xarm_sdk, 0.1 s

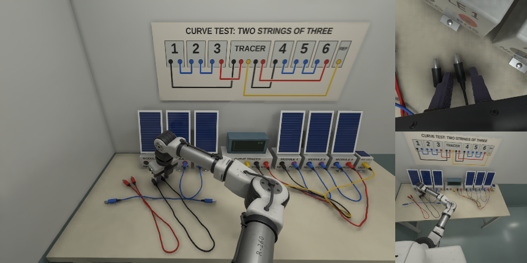R 821 153 15, 19 18 -97, 69 -73 0, 29. Base. Head 0 30. Camera 260 0 571, 87 0 -50, 0 -100 0
arm.set_servo_cartesian([820.7, 153.4, 14.7, -179.8, -15.2, 43.3])
arm.set_gripper_position(222)
base.move(0.0, 0.0, 0.0)
head.move(0.0, 29.9)

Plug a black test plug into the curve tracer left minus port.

arm.set_servo_cartesian([820.8, 153.4, 14.8, -179.8, -15.2, 43.3])
arm.set_gripper_position(0)
base.move(0.1, 0.0, 0.0)
head.move(0.1, 30.0)
